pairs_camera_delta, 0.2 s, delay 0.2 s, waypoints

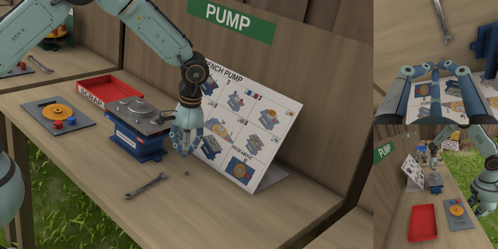R -5 74 1222, -10 87 48, 3 -48 88, 9, tips 0 -12 146, 12 7 148, -11 6 146. Base. Camera 758, 12 -87 -48

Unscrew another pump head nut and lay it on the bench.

position x=+10 y=+48 z=+13 rotation rx=-2.2 ry=+17.9 rz=+9.6 grip=-9 thumb thumb_x=+0 thumb_y=+6 thumb_z=-3 index index_x=-5 index_y=-3 index_z=-3 middle middle_x=+5 middle_y=-4 middle_z=-3 | base forward=-1 left=+0 turn_left=+0.0
